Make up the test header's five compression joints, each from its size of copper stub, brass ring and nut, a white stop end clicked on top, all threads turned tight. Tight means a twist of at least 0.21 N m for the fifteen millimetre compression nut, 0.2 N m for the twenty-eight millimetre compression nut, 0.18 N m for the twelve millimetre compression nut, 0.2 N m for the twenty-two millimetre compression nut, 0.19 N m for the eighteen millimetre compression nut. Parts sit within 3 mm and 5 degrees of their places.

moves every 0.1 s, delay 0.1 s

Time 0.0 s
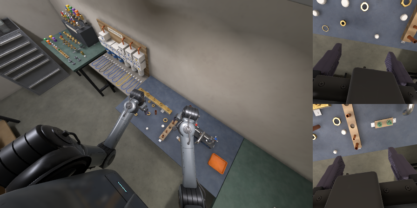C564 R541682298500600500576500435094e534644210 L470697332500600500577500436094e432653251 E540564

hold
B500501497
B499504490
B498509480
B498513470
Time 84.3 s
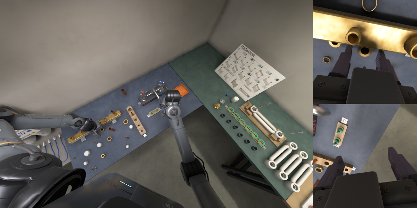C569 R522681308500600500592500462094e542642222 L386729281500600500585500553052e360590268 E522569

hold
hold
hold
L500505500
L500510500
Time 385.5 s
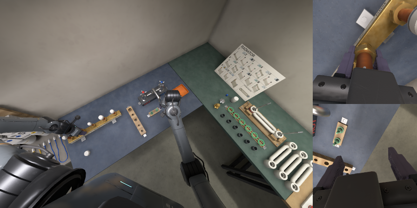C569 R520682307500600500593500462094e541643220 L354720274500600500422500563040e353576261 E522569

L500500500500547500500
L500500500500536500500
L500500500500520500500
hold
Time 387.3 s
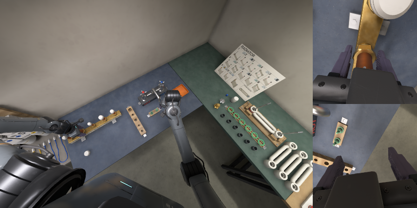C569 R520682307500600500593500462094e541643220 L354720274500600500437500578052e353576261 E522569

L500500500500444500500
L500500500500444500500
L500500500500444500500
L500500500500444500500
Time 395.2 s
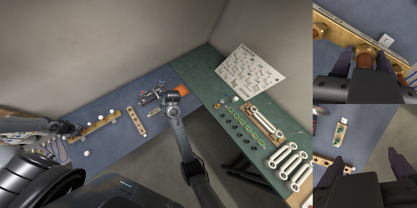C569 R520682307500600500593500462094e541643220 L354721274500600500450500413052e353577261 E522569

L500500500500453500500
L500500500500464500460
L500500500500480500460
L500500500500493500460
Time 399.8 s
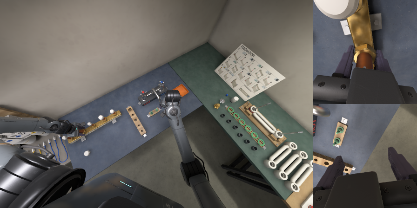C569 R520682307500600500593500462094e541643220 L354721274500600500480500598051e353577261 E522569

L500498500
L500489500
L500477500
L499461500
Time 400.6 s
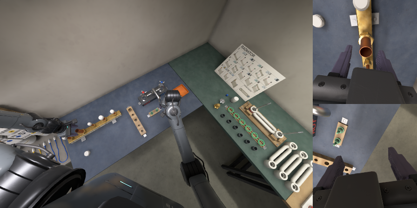C569 R520682307500600500593500462094e541643220 L354699273499600500465500594056e356556267 E522569

L504496486500449499500
L504502485500445500500
L504504485500444500500
L504505485500445500500
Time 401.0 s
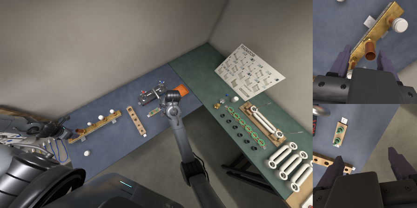C569 R520682307500600500593500462094e541643220 L356697267500600500409500542057e356551266 E522569

L504505485500445500500
L504506485500445500500
L503507485500445500500
L503508485500445500500
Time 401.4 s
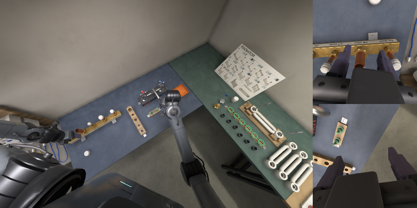C569 R520682307500600500593500462094e541643220 L358700260500600500408500461057e355554264 E522569

L503509485500445500500
L504511486500445500500
L504512485500445500500
L503514485500445500500
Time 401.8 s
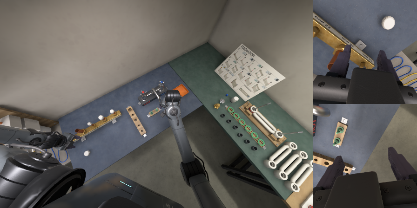C569 R520682307500600500593500462094e541643220 L359704254500600500468500405057e354558262 E522569

L503516485500445500500
L504517485500445500500
L504518485500445500500
L504518485500445500500
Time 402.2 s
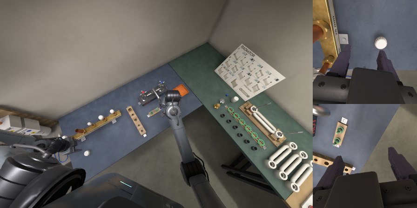C569 R520682307500600500593500462094e541643220 L361711247500600500549500413057e352566261 E522569

L503517485500445500500
L503517485500445500500
L503518485500445500500
L504518485500445500500
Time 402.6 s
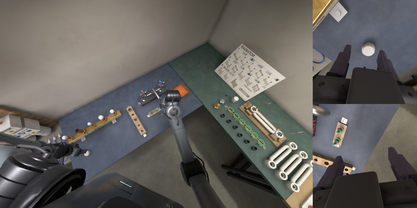C569 R520682307500600500593500462094e541643220 L362719240500600500598500478057e352575259 E522569

L504517486500447500500
L503513489500458500500
L502509492499471500500
L500504497500485500500
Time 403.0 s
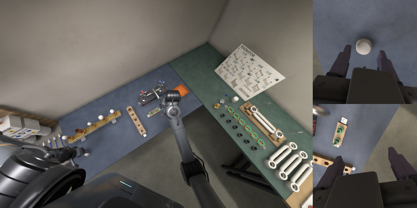C569 R520682306500600500593500462094e541643220 L364726235500600500589500546057e353584257 E522569

L500501499
hold
L500500500500500500500
hold
L500501500
L500506500
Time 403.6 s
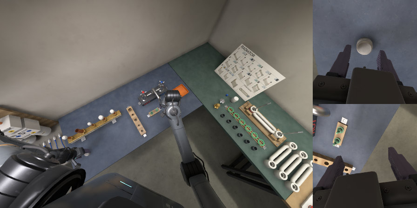C569 R520682307500600500593500462094e541643220 L364727234500600500584500554057e353585256 E522569

L500512500
L500517500
L500519500
L500516500
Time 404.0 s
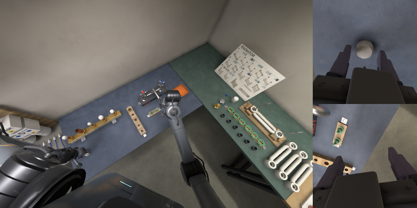C569 R520682307500600500593500462094e541643220 L364731234500600500584500554057e354589255 E522569

L500510500
hold
hold
L500500500500500500460
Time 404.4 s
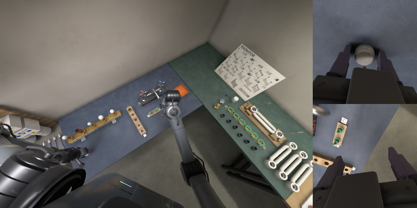C569 R520682307500600500593500462094e541643220 L364736234500600500584500553057e354594254 E522569

L500500500500500500460
L500500500500500500460
hold
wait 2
L500500500500500500460
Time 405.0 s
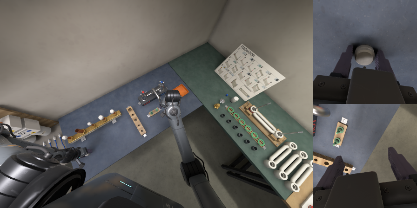C569 R520682307500600500593500462094e541643220 L364736234500600500584500553041e355594254 E522569

hold
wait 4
L500492500
L499482502
L497468507
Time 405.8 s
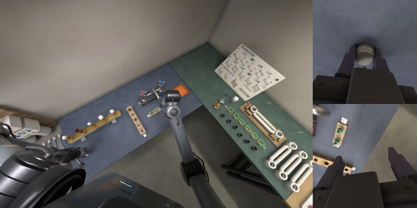C569 R521682306500600500593500462094e541643220 L364735234500600500584500554039e354592254 E522569

L496457514
L494454525
L492455534
L491456538
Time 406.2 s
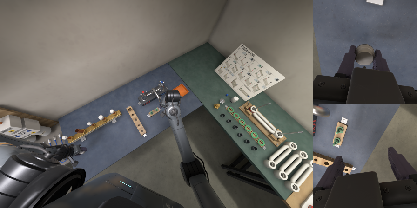C569 R520682306500600500593500462094e541643220 L362718240500600500584500553039e352575259 E522569

L490459540e504451505
L489467543e504462500
L489476546
L490488543
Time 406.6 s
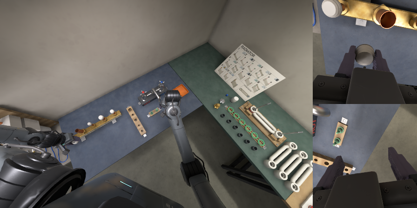C569 R520682307500600500593500462094e541643220 L357700258500600500584500554039e354555261 E522569

L491498536
L494503525
L496503515
L499502507
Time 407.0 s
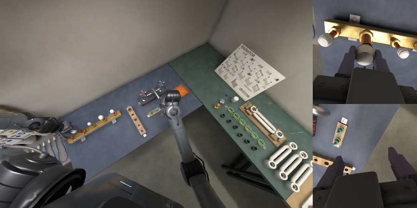C569 R522681308500600500592500462094e542642222 L355697276500600500585500553039e355552264 E522569

hold
hold
hold
L500501499
L501503497
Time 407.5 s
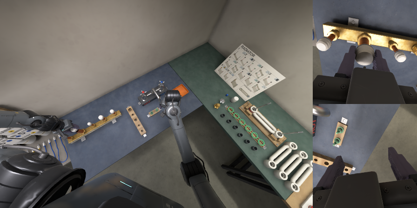C569 R522681308500600500592500462094e542642222 L355698278500600500585500553039e355553264 E522569

L501504496
L502504496
L502504497
L501504498
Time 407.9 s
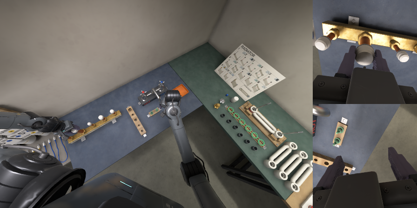C569 R522681308500600500592500462094e542642222 L355699276500600500585500553039e355554264 E522569

L500504499
L500504500
L501504500
L500505501
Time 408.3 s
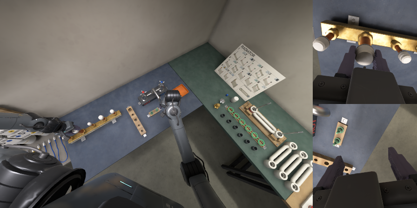C569 R522681308500600500592500462094e542642222 L355701276500600500585500553039e355556264 E522569

L499505501
L500505500
L501505499
L500505500
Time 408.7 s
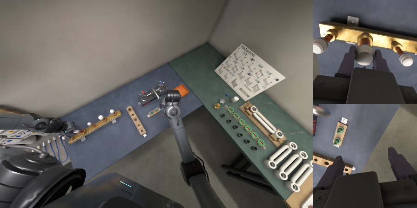C569 R522681308500600500592500462094e542642222 L355703276500600500585500553039e354558264 E522569

L499505500
L500504500
L500504500
L500500500
hold
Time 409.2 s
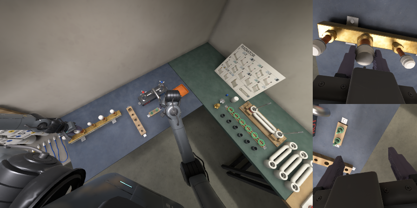C569 R522681308500600500592500462094e542642222 L355705276500600500585500553039e354560264 E522569

hold
hold
hold
hold
L500500500500500500510
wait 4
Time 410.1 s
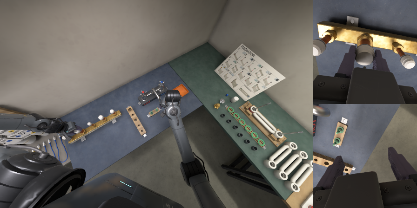C569 R522681308500600500592500462094e542642222 L355705276500600500585500553039e354560264 E522569

hold
L500498500
L500491500
L499486500
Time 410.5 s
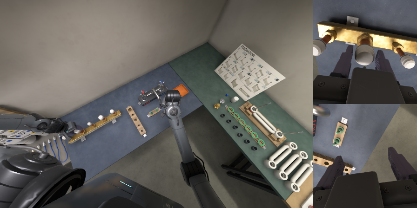C569 R522681308500600500592500462094e542642222 L355705276500600500585500553049e354560264 E522569

L499486501
L500490500
L501495500
hold
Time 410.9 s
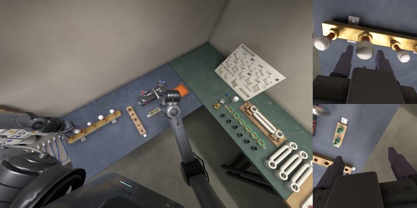C569 R522681308500600500592500462094e542642222 L355699276500600500585500553049e355555264 E522569

hold
L499500500499500500460
L500500500499500500460
L500500500500500500460
